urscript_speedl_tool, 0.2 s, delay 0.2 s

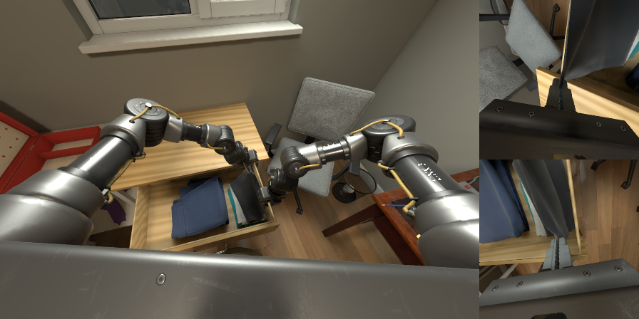R 114 685 262, -18 98 2, 96 17 24, 4. L 58 656 450, 36 86 37, -90 42 -9, 3. Base. Head 3 54. Camera 890, 0 81 58, 100 0 0

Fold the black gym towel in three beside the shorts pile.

speedl(in_tool([-0.001, -0.024, -0.023, 0.06, 0.01, -0.01]), a=5) # right
rq_move(255) # right
speedl(in_tool([-0.003, 0.014, -0.028, 0.00, 0.00, 0.00]), a=5) # left
rq_move(255) # left
set_base([0.000, 0.000, 0.00])
set_head([0.00, 0.00])
